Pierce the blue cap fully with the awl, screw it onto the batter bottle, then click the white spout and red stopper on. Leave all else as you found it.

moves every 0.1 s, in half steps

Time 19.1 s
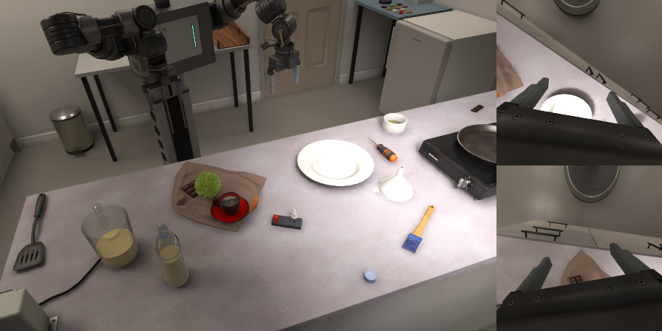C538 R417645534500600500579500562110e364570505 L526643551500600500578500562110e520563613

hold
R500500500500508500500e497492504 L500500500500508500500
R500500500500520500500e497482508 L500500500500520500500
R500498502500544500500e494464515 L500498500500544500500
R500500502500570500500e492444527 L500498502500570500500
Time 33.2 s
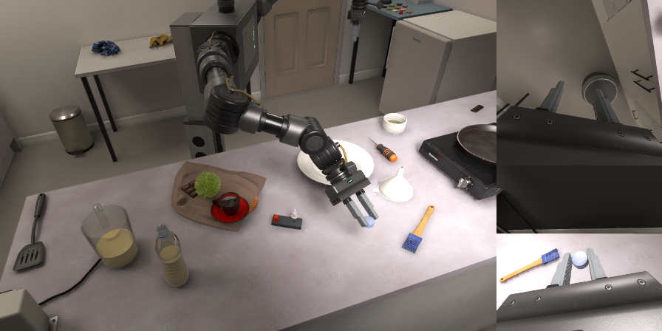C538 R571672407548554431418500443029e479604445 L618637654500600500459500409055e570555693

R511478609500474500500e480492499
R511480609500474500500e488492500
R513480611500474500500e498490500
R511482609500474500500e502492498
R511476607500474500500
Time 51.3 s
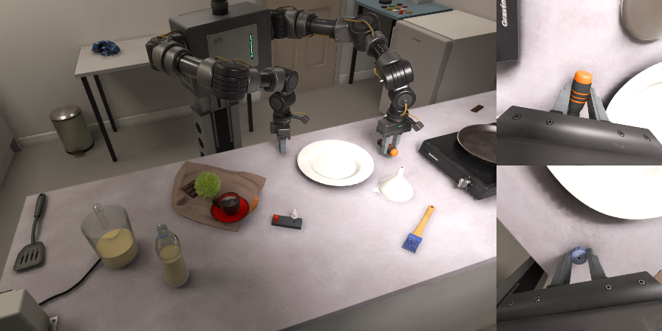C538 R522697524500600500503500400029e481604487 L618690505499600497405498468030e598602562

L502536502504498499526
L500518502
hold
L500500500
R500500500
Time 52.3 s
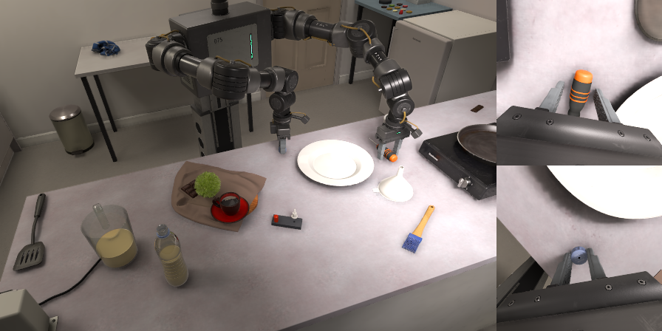C538 R522697524500600500503500400029e481603487 L618697506500600500406500466056e596605560

R500460500e501448506 L498454500
R498444502e495444503 L494436499
R498434502e491444503 L477422494
R498434500e489436504 L454418485
R498450500e492444509 L429426476e483440493
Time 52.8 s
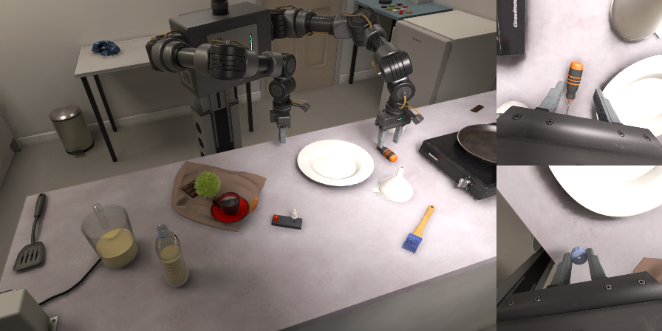C538 R522683524500600500503500400029e480589488 L614680504500600500406500466056e597594561

R498470500e496458510 L415438472e476450486
R500488500 L419450475e474462484
R500496500 L431458477e472464483
L452470484e476468486
L471480491
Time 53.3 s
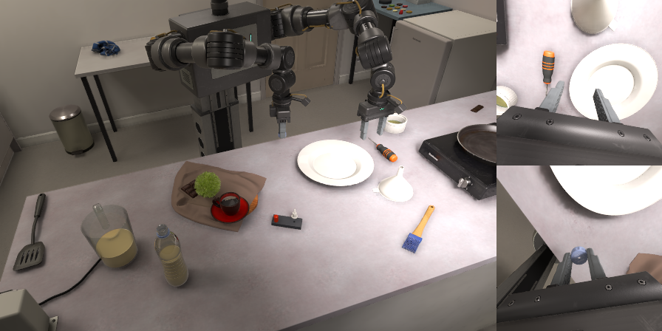C538 R522679524500600500503500400029e479583489 L597668499500600500406500466056e590583558

L488490498
hold
hold
L500500500
hold
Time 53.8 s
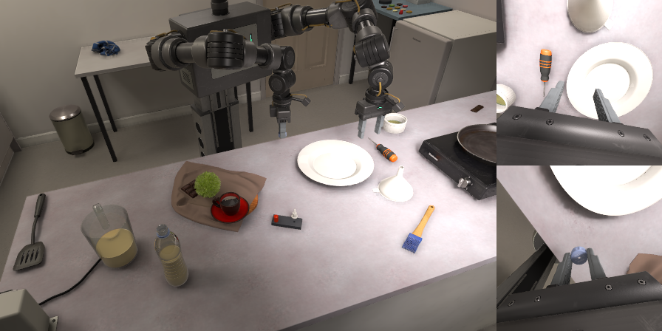C538 R522679524500600500503500400029e479583489 L594666498500600500406500466056e590582558

B500500498
B500500493
B500500485
B500500476
L496500497 B500500468
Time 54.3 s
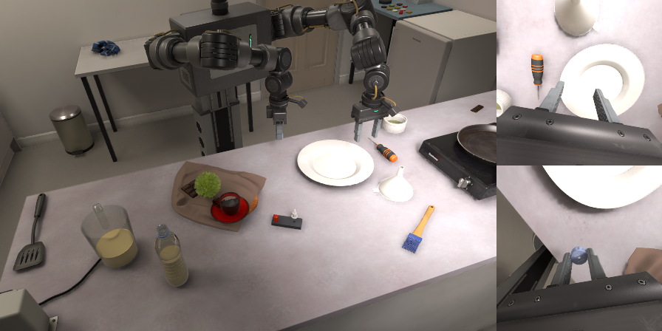C538 R518679521500600500498500400029e475583489 L589666491500600500404500471056e588582553

B500500461
L496498497 B500500454
R498500500 B500500448
B500500442
L498500500 B500500437
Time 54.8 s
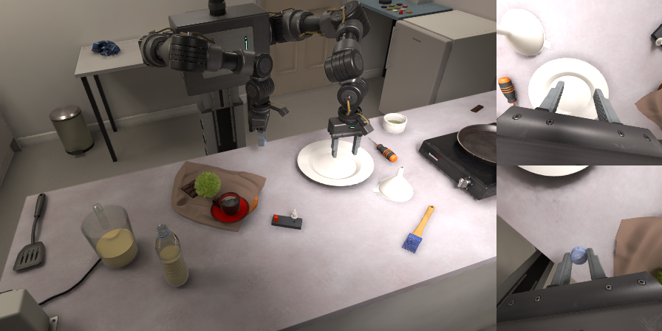C538 R501679512500600500479500402029e453583488 L564666469500600500401500490056e576582531

R498498500 B500500431
B500500426
B500500423
L496498501 B500500421
R498500502 L498498502 B500500419
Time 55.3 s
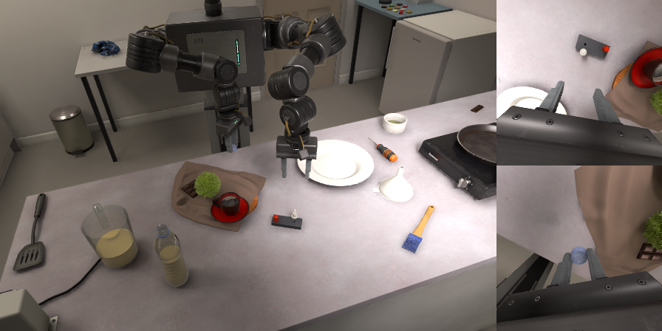C538 R476679505500600500455500411029e421583496 L526666448500600500401500515056e551582503

B500500416
B500500417
B500500415
B500500418
B500500419
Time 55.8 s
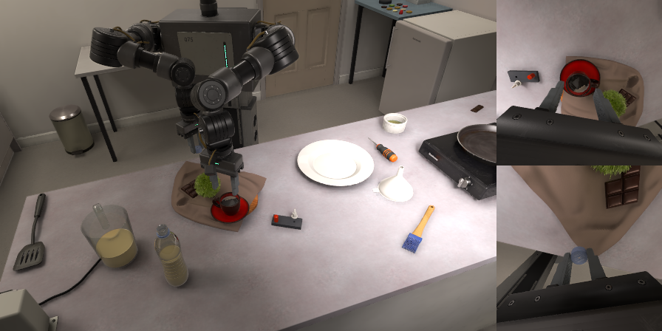C538 R440679507500600500427500431029e389583514 L469666436500600500412500548056e514582481

B500500421
B500500425
B500500429
B500500433
B500500439
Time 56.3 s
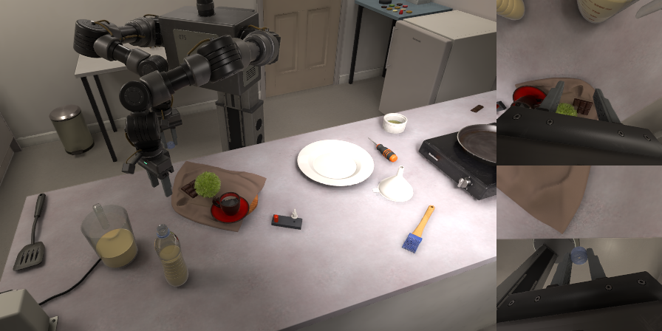C538 R415679517500600500412500453029e366583538 L423666441500600500428500570056e478582471

L502500500 B500500446
R502500498 B500500451
R502500498 B500500458
B500500465
L502500498 B500500473
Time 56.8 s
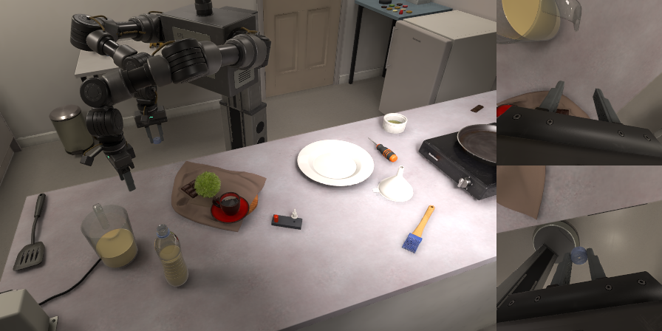C538 R401679526500600500405500468029e356583556 L397666449500600500441500580056e454582471

B500500480
L504498499 B500500489
R502498498
hold
R502500498
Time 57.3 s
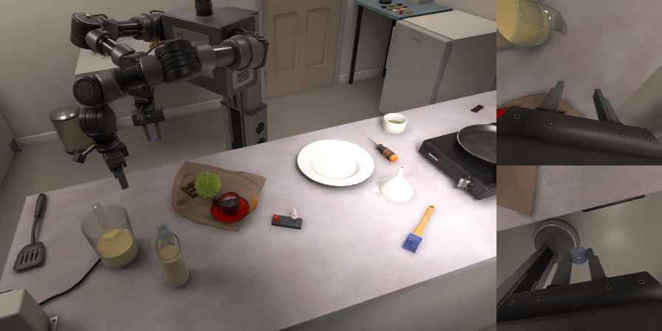C538 R399679527500600500404500471029e354583560 L393666451500600500443500582056e449582471

L500500500
hold
hold
hold
L509500493497500504500
L518500487497502508503
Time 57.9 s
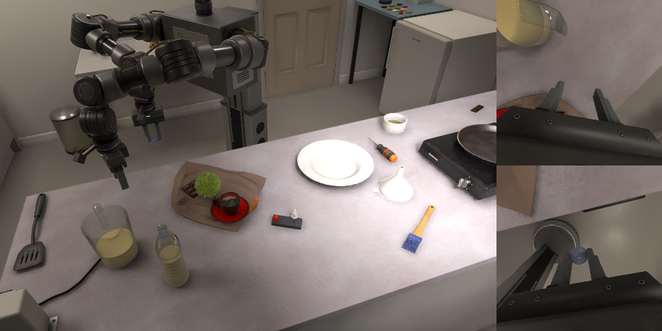C538 R399679527500600500404500471029e355583560 L393666451499600500443500582056e451582470

L539502474493504517500
L552502464490504525506
L568502454485504530500
L573500451485506532500
L575500451484506534500
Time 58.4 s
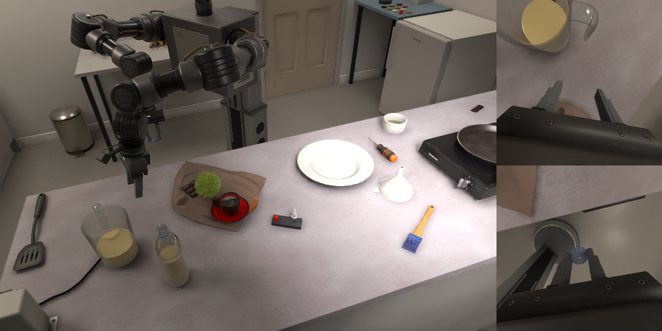C538 R399679527500600500404500471029e355583560 L407667441478597490447497584062e480583459

L573500451484506534505
L571500451484506534500
L571500451484506534500
L569500450484508534500e641542515
L567500450484508536504e630546523
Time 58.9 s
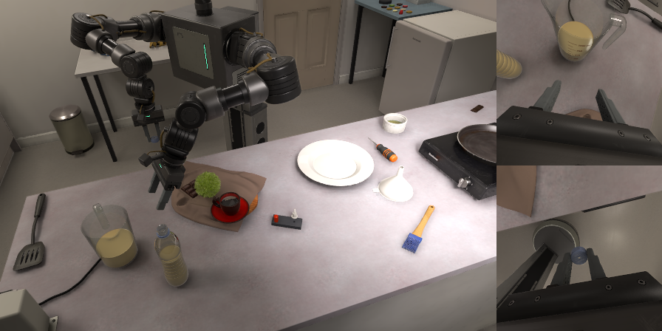C538 R399679527500600500404500471029e355583560 L425667428450584479453494588067e518593457

L562498451484506536500
L562496451484506534503
L561498451482506534500
L559496447482506536500
L557496448484506534500
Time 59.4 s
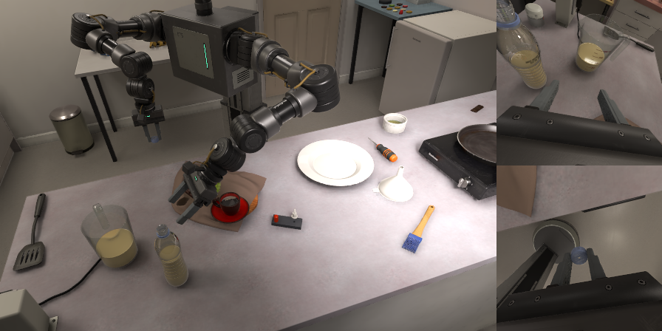C538 R399679527500600500404500471029e355583560 L441666415426561472460494592074e544604465

L555494446484506534504
L551494445482506536500
L547494445482506536500
L542494440484506536500
L530494438484506534504
